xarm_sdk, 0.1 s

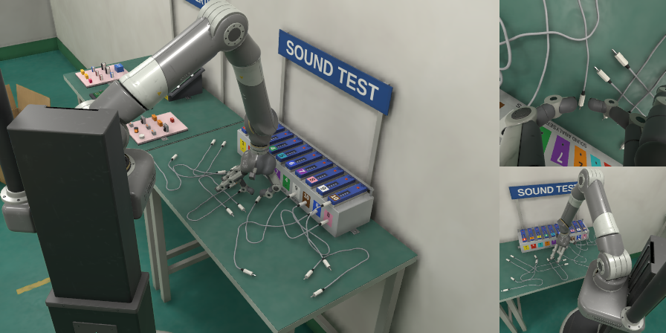R 418 -355 846, 1 3 -100, 20 98 3, 17, tips 0 -21 157, 30 125 157, 0 19 160, -30 123 158. Base. Camera -973 -443 1912, 82 7 -57, 9 -100 1
arm.set_servo_cartesian([417.5, -355.1, 845.6, 178.3, 0.3, 168.4])
arm.set_gripper_position(92)
arm.move_thumb(0.0, -21.2, 157.4)
arm.move_index(30.3, 124.7, 157.0)
arm.move_middle(0.0, 18.6, 159.9)
arm.move_ring(-30.3, 123.5, 158.2)
base.move(0.0, 0.0, 0.0)

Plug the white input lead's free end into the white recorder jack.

arm.set_servo_cartesian([418.2, -354.4, 837.5, 178.3, 0.3, 167.4])
arm.set_gripper_position(95)
arm.move_thumb(0.0, -21.1, 157.5)
arm.move_index(30.3, 124.8, 157.2)
arm.move_middle(0.0, 18.7, 159.8)
arm.move_ring(-30.3, 125.3, 156.9)
base.move(0.2, 0.0, 0.0)
